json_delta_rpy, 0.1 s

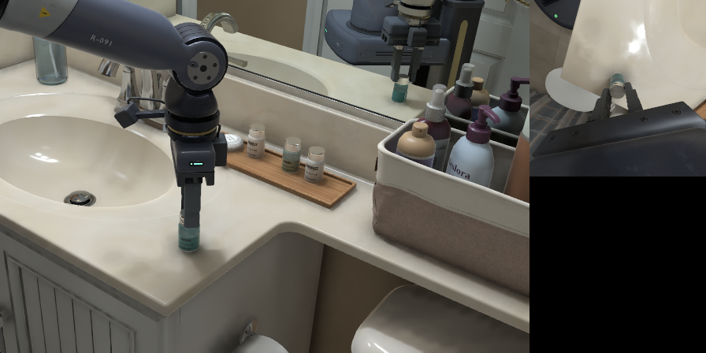R 179 -522 59, 0 0 -100, 100 2 0, 27. Camera -612 -444 578, 85 -19 -50, -18 -98 7

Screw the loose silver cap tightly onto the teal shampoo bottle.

{"arm": {"position": {"x": -0.4, "y": 0.0, "z": -0.2}, "rotation": {"roll": 0.2, "pitch": 0.0, "yaw": -11.9}, "grip": 0.00}}
